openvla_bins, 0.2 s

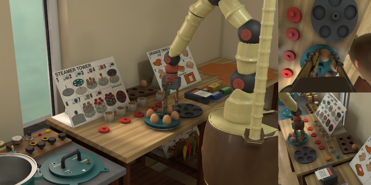R 165 86 2182, 0 93 36, 92 15 -37, 42. Base. Camera 928, 0 -93 -36

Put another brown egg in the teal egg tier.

128 131 129 128 128 128 70 128 128 128
